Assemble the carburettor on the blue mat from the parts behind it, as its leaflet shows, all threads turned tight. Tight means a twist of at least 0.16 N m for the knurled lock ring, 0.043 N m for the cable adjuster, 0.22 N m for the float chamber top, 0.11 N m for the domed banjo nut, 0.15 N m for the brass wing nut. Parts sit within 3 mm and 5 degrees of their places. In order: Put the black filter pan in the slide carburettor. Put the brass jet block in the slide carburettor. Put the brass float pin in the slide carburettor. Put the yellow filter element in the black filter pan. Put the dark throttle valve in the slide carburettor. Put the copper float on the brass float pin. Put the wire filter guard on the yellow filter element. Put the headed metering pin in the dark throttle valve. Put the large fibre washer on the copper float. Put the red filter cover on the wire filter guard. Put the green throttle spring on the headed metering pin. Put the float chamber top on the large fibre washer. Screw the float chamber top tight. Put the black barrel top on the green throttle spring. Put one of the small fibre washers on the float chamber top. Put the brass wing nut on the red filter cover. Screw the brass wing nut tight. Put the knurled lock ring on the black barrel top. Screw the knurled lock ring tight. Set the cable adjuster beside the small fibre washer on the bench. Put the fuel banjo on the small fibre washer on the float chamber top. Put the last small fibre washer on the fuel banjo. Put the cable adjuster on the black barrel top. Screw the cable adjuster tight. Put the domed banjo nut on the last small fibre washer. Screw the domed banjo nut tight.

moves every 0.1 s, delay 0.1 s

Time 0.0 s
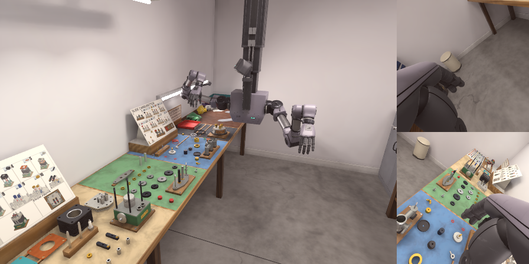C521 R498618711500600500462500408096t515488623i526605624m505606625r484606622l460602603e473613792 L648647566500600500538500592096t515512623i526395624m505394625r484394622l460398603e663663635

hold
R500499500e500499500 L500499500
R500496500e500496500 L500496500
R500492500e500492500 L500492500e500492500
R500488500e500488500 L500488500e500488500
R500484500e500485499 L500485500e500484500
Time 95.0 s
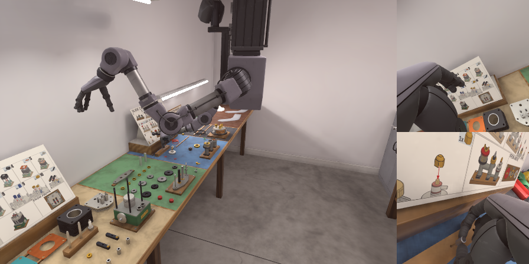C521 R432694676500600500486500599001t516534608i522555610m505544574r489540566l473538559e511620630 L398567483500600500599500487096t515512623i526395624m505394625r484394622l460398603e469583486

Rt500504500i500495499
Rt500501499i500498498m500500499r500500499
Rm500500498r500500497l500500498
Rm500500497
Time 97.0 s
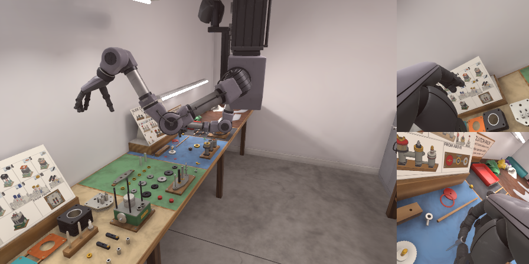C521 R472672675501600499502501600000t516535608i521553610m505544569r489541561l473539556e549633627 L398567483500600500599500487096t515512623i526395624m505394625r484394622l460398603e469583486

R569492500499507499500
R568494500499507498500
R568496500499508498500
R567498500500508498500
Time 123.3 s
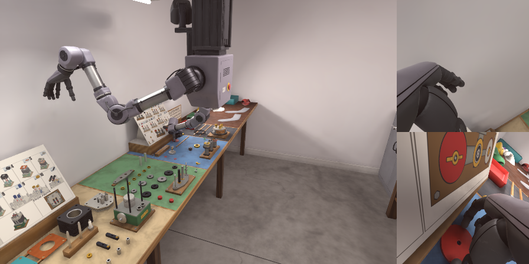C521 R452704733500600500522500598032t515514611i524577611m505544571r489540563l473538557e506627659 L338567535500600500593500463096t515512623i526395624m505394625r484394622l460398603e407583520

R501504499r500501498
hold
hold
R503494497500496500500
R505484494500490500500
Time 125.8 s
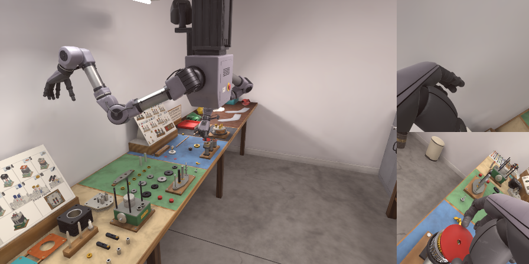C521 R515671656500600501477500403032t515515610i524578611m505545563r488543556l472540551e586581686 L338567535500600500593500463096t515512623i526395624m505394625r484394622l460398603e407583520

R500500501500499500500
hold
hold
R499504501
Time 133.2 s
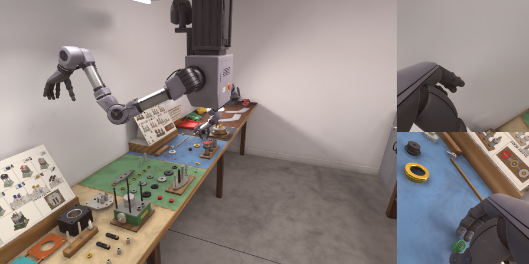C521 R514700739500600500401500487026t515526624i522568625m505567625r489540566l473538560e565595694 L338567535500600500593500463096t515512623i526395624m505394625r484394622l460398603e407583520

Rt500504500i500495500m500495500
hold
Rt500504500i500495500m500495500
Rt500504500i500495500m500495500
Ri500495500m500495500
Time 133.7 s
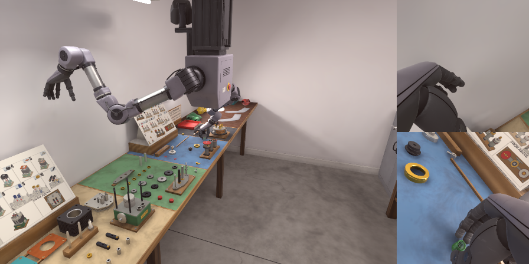C521 R514700739500600500401500487016t515530624i522562625m505561625r489540566l473538560e565595694 L338567535500600500593500463096t515512623i526395624m505394625r484394622l460398603e407583520

Rt500504500i500495500m500495500
Rt500499500i500495500m500500499
Rt500502499i500499499m500499499
R500500500t500505499i500499499m500498499r500500498l500500498
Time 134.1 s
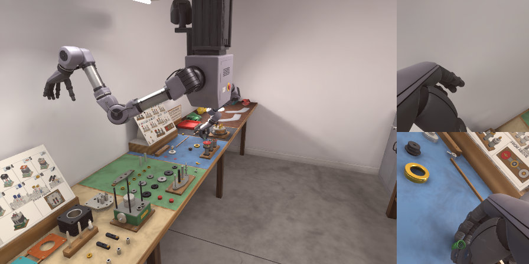C521 R514700739500600500401500487013t515531625i521558626m505559625r489540566l473538560e565595694 L338567535500600500593500463096t515512623i526395624m505394625r484394622l460398603e407583520

Rr500500497
Rr500500497l500500497
Rm500497499r500500497
Rt501504499l500500498
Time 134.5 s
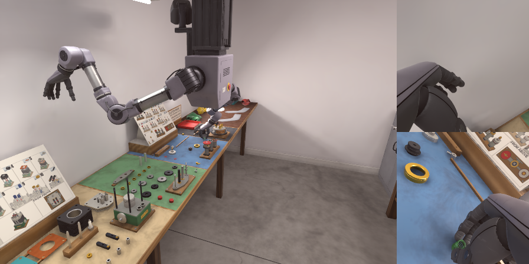C521 R514700739500600500401500487012t515532625i521559625m505559625r489540563l473538557e565595694 L338567535500600500593500463096t515512623i526395624m505394625r484394622l460398603e407583520

Rr500501498l500501498
R500498500500499500500
R500491498500496500500
R501482494500490499500
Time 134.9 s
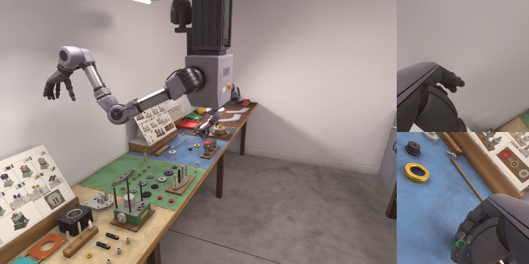C521 R514699738500600500401500486011t515532625i521559625m505558625r488541561l473538555e566593695 L338567535500600500593500463096t515512623i526395624m505394625r484394622l460398603e407583520

R503475481501477498500
R504472467501466497500
R506472455500457497500
R508475449499452497500
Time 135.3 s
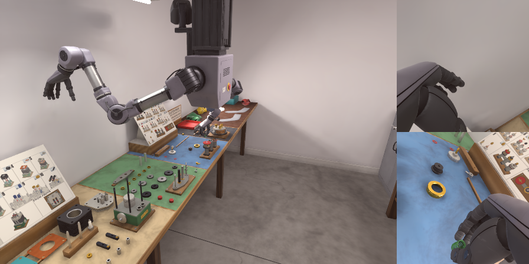C521 R515688729503600503413504450011t515532625i521559625m505558625r488541561l473539555e569578702 L338567535500600500593500463096t515512623i526395624m505394625r484394622l460398603e407583520

R509477443498450498500
R509480442497451498500
R510481439497450499500
R510482437497450500500
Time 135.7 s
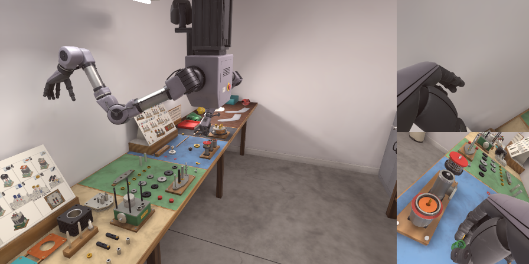C521 R518679705504600503469504405011t515532625i521559625m505558625r488541561l473539555e567566707 L338567535500600500593500463096t515512623i526395624m505394625r484394622l460398603e407584520

R511484438497452501500
R510488442497457501500
R507493457497468501500
R503497472498480501500
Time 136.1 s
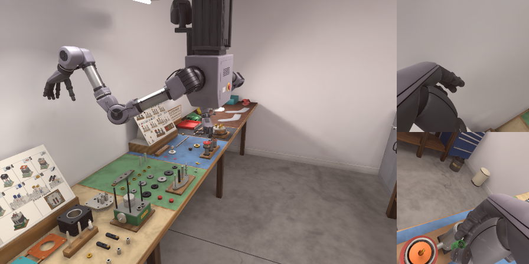C521 R523673679500600501534501406011t515532625i521559625m505558625r488541561l473539555e576579697 L338567535500600500593500463096t515512623i526395624m505394625r484394622l460398603e407584520

R501499486499490500500
R501500495500497500500
R500500501t499504499
hold
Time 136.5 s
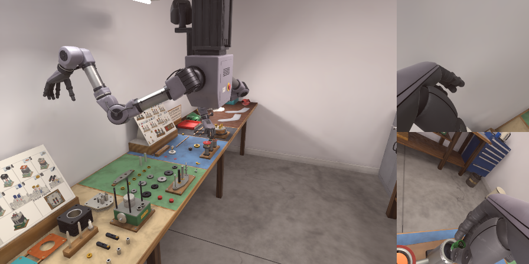C521 R523672674500600500547500412011t515532625i521559625m505558625r488541561l473539555e578585691 L338567535500600500593500463096t515512623i526395624m505394625r484394622l460398603e407583520

hold
R500504501
R500507501
R500509500
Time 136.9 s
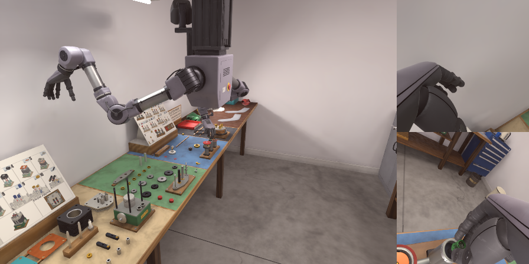C521 R523674674500600500546500411011t515532624i521559625m505558625r488541561l473539555e579588689 L338567535500600500593500463096t515512623i526395624m505394625r484394622l460398603e407584520

R500509501
R500506500
hold
hold
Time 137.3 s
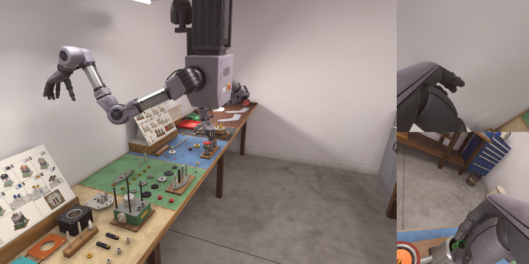C521 R523676674500600500546500411012t514532625i521558625m505558625r488541561l473539555e579592685 L338567535500600500593500463096t515512623i526395624m505394625r484394622l460398603e407583520

hold
Rt500502500m500499500
Rt500501500i500501500m500499500
Rt500499500m500501500
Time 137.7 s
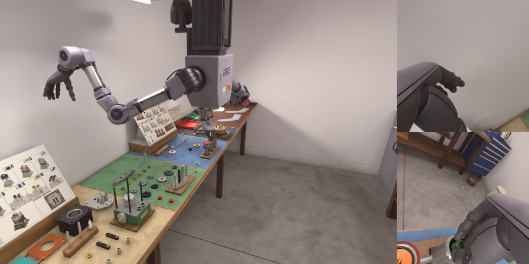C521 R523676674500600500546500411012t514531625i521558625m505558626r488541561l473539555e579592685 L338567535500600500593500463096t515512623i526395624m505394625r484394622l460398603e407584520

hold
Rt500499500i500502500m500502500
Ri500503500m500502500
Rt500495499i501507500m500507500
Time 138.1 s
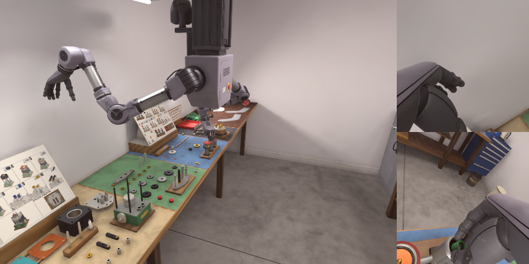C521 R523676674500600500546500411014t514530625i522559624m505559625r488541561l473539555e579592685 L338567535500600500593500463096t515512623i526395624m505394625r484394622l460398603e407584520

Ri501509501m500510500r500499502l500499502
Ri501509501m500510500r500499504l500499503
Rt501500500i501507501r500499504l500499503
R501497500m500503501l500500502
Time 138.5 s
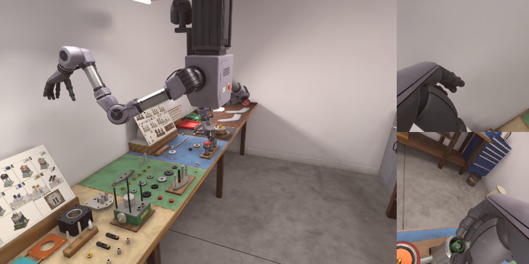C521 R523676674500600500546500411028t514525624i522569625m505569625r489540564l473537558e579592685 L338567535500600500593500463096t515512623i526395624m505394625r484394622l460398603e407584520

R500489501t501502500i500499500m500499500l500500502
R500483501i500497500m500497500r500500501l500500501
R500482500i500497500m500496500
R500488499i500498500
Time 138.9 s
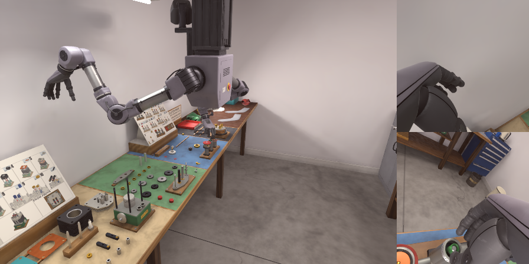C521 R523671674500600500546500411025t515527624i522567625m505567625r489540566l473537559e577581695 L338567535500600500593500463096t515512623i526395624m505394625r484394622l460398603e407583520

R500494500
hold
hold
hold
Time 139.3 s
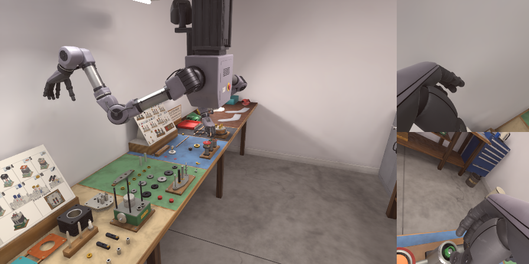C521 R523669674500600500546500411024t515527624i522566625m505566625r489540566l473537559e575577698 L338567535500600500593500463096t515512623i526395624m505394625r484394622l460398603e407583520

B498503498
B493510492
B486522483
B479533474
B474543467
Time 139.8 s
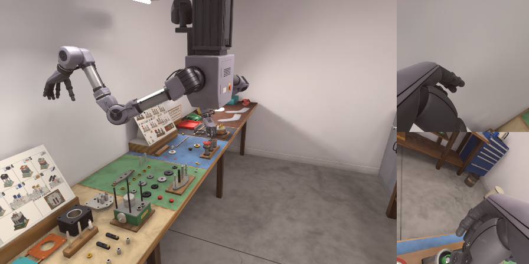C521 R528669667500600500543500410024t515527624i522566625m505566625r489540566l473537559e583577686 L338567534500600500591500459096t515512623i526395624m505394625r484394622l460398603e407583515

B470548463
B468552460
B467553459
B469552460
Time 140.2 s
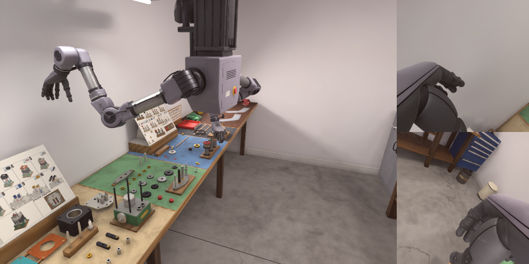C521 R542669640500600500532500405024t515527624i522566625m505566625r489540566l473537559e599577652 L338567530500600500586500449096t515512623i526395624m505394625r484394622l460398603e404583503

B472546464
B475539469
B481530476
B488519485
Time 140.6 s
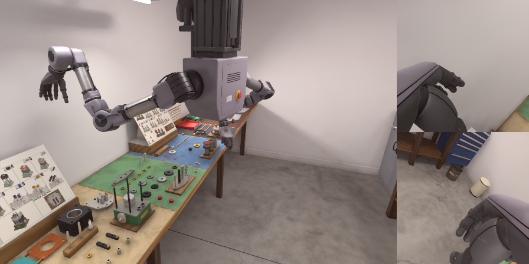C521 R551669615500600500523500403024t515527624i522566625m505566625r489540566l473537559e608577623 L337567526500600500581500441096t515512623i526395624m505394625r484394622l460398603e400583494

hold
hold
hold
hold
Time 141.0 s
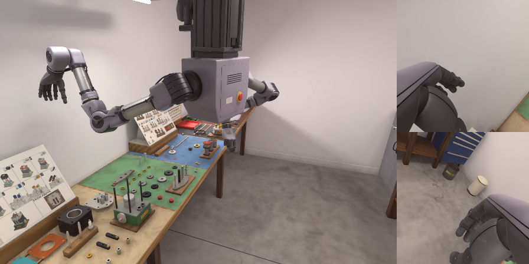C521 R553669611500600500521500402024t515527624i522566625m505566625r489540566l473537559e609577620 L337567526500600500579500439096t515512623i526395624m505394625r484394622l460398603e400583493

hold
hold
R491498505500505500500t500496500i500505500m500505500
R480496511500510500500t500492500i501508500m500508500
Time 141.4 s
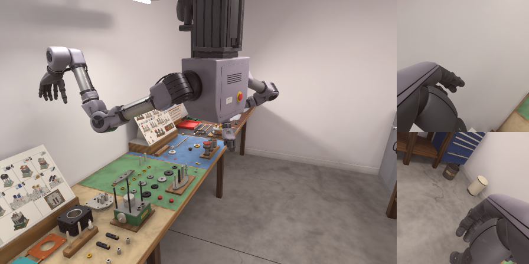C521 R551669611500600500518500402025t515527624i522567625m505567625r489540566l473537559e609577620 L337567525500600500579500439096t515512623i526395624m505394625r484394622l460398603e400583493

R466497519500517500500t500489500i501510500m500511500
R455499525500522500500t500488500i501511500m500511500
R447501529500526500500t500489500i501511500m500511500
R444502531500528500500t500489500i501511500m500511500
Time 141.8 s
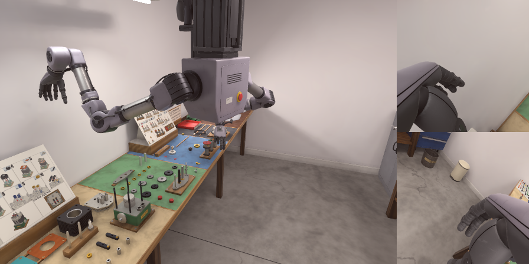C521 R533668622500600500487500401053t515513624i524581625m505581625r489540566l473537559e602593616 L337567525500600500579500439096t515512623i526395624m505394625r484394622l460398603e400584493

R443503531500528500500t500491500i501508500m500509500
R441504533501529500500m500505500
R440505533501530500500i500502500
R441506533501530500500
